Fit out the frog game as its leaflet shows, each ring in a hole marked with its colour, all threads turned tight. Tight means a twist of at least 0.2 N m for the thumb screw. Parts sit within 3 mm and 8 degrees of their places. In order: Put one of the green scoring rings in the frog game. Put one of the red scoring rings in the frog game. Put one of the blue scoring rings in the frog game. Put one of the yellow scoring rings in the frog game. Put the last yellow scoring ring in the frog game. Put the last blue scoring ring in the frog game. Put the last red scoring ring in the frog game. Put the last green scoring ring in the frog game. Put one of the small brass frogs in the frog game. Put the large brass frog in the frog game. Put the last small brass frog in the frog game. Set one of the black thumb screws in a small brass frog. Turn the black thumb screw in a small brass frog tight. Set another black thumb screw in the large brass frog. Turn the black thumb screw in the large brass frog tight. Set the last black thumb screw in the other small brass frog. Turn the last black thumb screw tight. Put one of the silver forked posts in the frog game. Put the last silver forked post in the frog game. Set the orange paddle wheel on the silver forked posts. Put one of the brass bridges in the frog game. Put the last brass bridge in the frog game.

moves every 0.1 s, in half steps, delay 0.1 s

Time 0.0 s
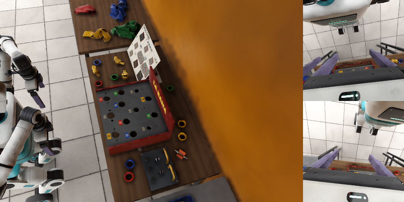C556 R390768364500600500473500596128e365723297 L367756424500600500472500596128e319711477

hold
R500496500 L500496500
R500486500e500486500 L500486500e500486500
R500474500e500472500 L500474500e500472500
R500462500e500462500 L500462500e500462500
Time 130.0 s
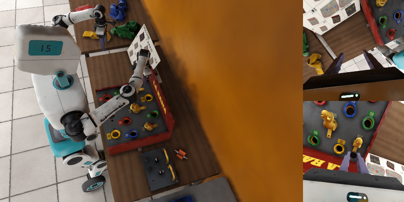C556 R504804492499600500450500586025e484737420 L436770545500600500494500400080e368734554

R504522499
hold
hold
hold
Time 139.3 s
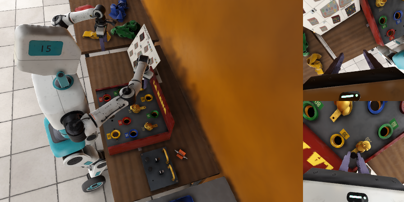C556 R504816494500600501418500557025e483744421 L436770545500600500494500400080e368734554

R500500500501606502500
R500500500501608502500e498492501 Le500498500
R500500500501608502500
R500500500501608502500
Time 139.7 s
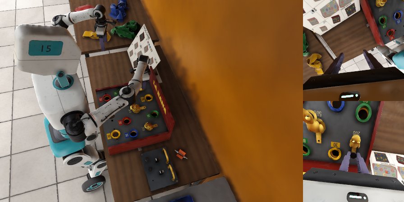C556 R504816494500600500482500598025e483743422 L436770545500600500494500400080e368734554

R500500500501608502500
R500500500501608502500
R500500500501608502500
R500500500500608500500
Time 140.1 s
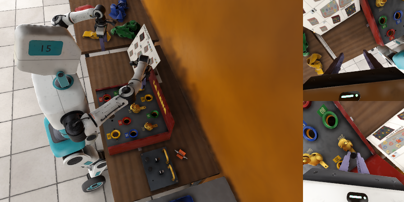C556 R504816494500600500560500580025e483743422 L436770545500600500494500400080e368734554

R500500500500608500500
R500500500500608500500
R500500500500606500500
R500500500501606502500
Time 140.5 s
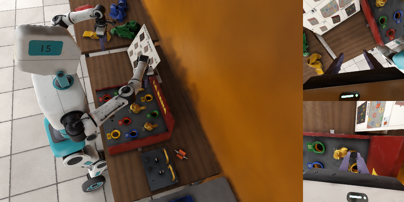C556 R504816494500600500599500510025e483742422 L436770545500600500494500400080e368734554

R500500500501608502500
R500500500501608502500
R500500500501608502500
R500500500501608502500
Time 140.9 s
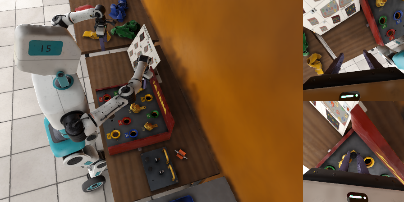C556 R505816494501600500568500427025e483742422 L436770545500600500494500400080e368734554

R500500500501608502500
R500500500501608502500
R500500500501608502500
R500500500501608502500
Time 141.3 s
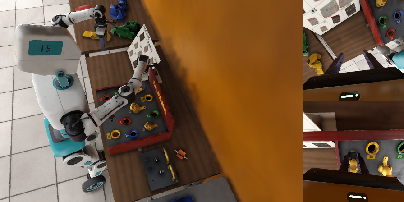C556 R505816494500600500503500400025e483741422 L436770545500600500494500400080e368734554

R500500500501608502500
R500498500501608502500
R500498500500608500500e499488498
R500498500500608500500
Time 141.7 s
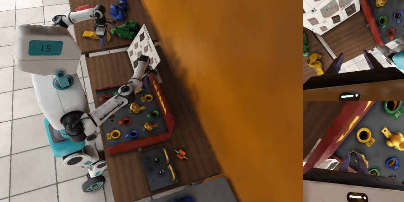C556 R504816494500600500429500430025e483741422 L436770545500600500494500400080e368734554

R500498500500608500500
R500498500500582500500
R500498500500538500500
hold
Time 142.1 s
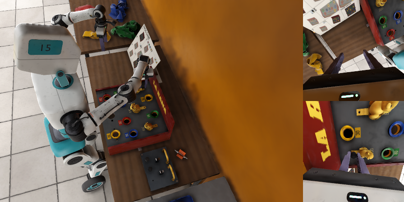C556 R504816494500600500400500500025e482739422 L436770545500600500494500400080e368733554

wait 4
R500496500
hold
hold
R500496500500500500510
R500496500500500500507
hold
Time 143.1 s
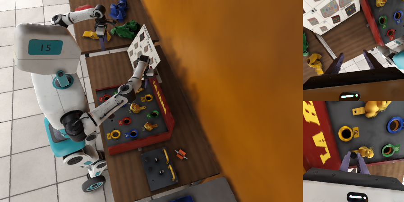C556 R504816494500600500400500501025e482739422 L436770545500600500494500400080e368733554

hold
R500502500500476500500
R500502500500432500500
R499502498500402500500
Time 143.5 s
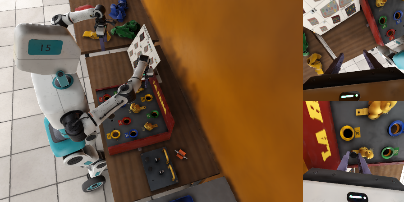C556 R505816494500600501401500486032e482739422 L436770545500600500494500400080e368733554

R499500498500394500500
R500500500502394499500
R501500502502392499500
R500500500499392498500
